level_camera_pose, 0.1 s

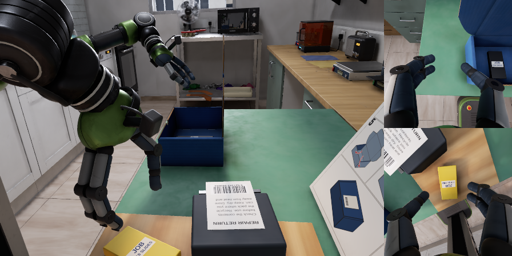R -93 234 319, 13 99 -8, -53 0 -85, 74, tips 0 -46 146, 12 45 146, -12 45 146. L -26 210 910, 66 74 -7, -17 6 -98, 50, tips 0 34 145, 12 -33 146, -12 -33 147. Base. Camera 351, -2 38 92, 100 5 0
R477559330513599492447500415074t500500500i500500500m500500500 L493552477566574493483506402050t500500500i500500500m500500500 B500500500

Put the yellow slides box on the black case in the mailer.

R477572329513599491446500416074
